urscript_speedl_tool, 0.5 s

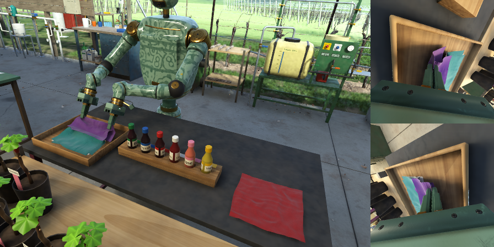R -533 596 1130, -22 85 -48, 36 52 77, 2. L -361 608 1044, -23 85 -47, -36 -53 -77, 2. Base. Camera 666, 3 48 88, 100 -5 0

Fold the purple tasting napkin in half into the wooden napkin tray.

speedl(in_tool([0.000, 0.058, 0.019, -0.20, 0.00, 0.00]), a=5) # right
rq_move(255) # right
speedl(in_tool([0.000, -0.061, 0.017, 0.20, 0.00, 0.00]), a=5) # left
rq_move(255) # left
set_base([0.000, 0.000, 0.000])
